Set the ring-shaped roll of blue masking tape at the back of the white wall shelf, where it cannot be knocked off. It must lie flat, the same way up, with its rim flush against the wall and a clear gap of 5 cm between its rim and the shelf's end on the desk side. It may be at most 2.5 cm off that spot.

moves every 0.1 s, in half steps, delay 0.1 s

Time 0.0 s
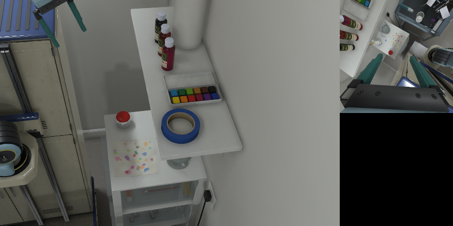C549 R441678469532594492421523443080e358659422

hold
R512502502498498499500
R530504506496496499495e512496519
R558508510493492495500e526494535
R588512510489488494497e547492536
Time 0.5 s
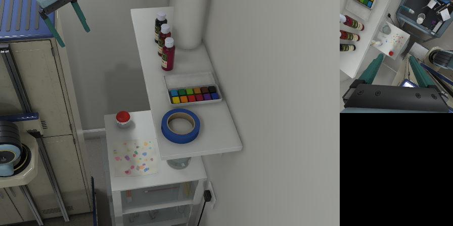C549 R448679470534594491423522440075e361658426

R607516503486486493500
R612516489486486493497
R606516472488486491500
R601516456488484491496
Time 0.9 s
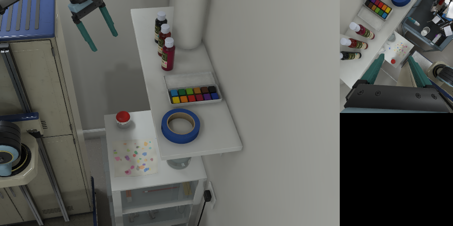C549 R472683468540591485431519430069e375657431

R592516440486484491500
R583516428486486491497
R574514418486486491500
R569514410486484493497
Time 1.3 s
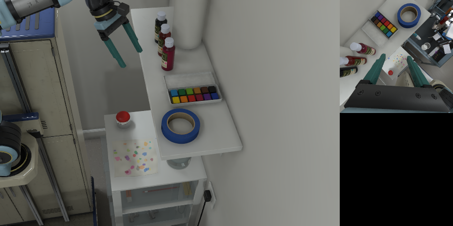C549 R491687453547586481441515421062e380657431

R559516407486484493500
R554518405486486491496
R550520403486486491500
R550524403486486491497
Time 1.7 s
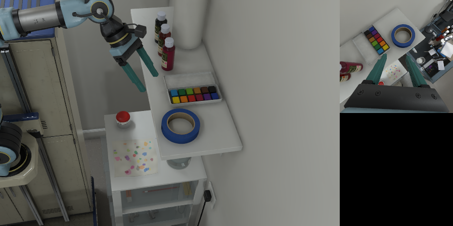C549 R503691432554582478451509413055e381657430

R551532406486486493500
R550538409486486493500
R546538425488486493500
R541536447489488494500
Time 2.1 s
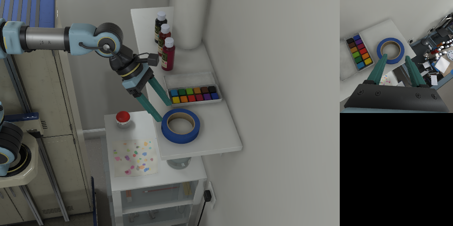C549 R514700413560576476461502408052e385657428

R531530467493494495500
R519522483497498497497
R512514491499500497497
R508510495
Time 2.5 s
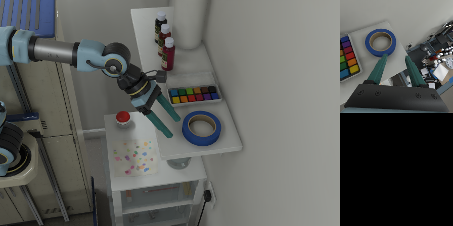C549 R519705408563574476464500407049e389657428

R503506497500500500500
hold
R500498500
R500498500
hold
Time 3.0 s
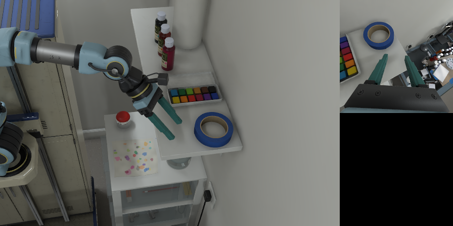C549 R520706408563574476464500407049e389657428

R509498499
R527498497500500500497
R543500494
R550500490501500498497
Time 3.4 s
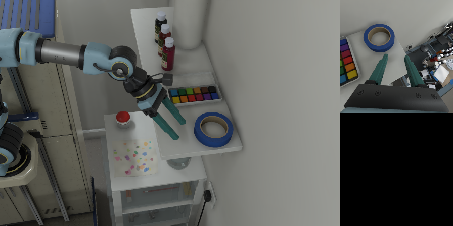C549 R525706407562574476464500407046e395658428

R554500492
R556498493499500497500
R555500494
R553504494
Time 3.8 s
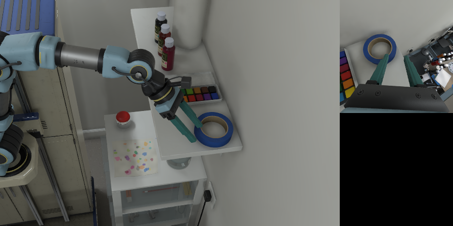C549 R537706405563573476464500407045e407661427

R549514494
R541524493501500498497
R527528495
R511526498
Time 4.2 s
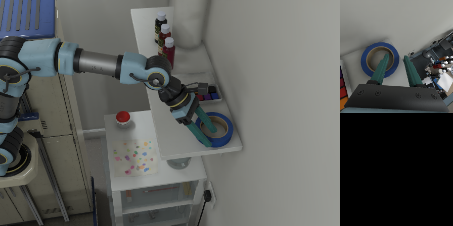C549 R546711404564573476464500407042e416664426

R500520500
R498512499
hold
R498502499
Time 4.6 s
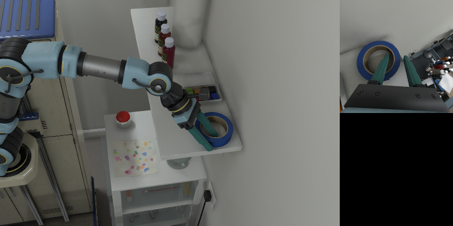C549 R547714404564573476464500407042e416664426

hold
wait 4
R498496499
hold
hold
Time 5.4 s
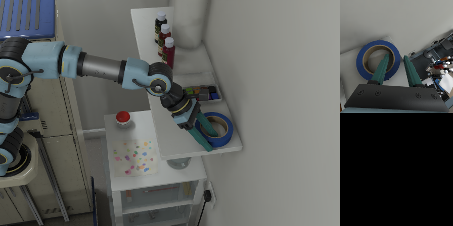C549 R547714404564573476464500407042e416664426

R498498499500500500460
R498498499500500500460
R498498499500500500463
hold
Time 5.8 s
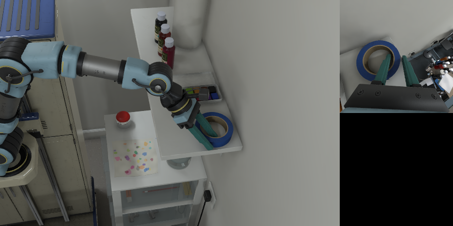C549 R547714404564573476464500407024e416664426

hold
hold
hold
hold
R500490506
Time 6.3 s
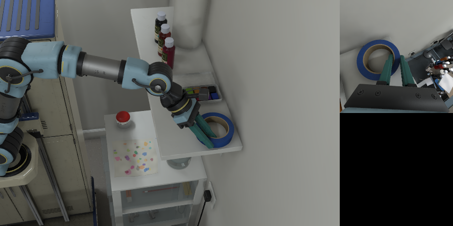C549 R546714404564573476464500407020e416664426

R501484515500498500500
R502482530500494500500
R504486542500492500500
R507496541500494500500
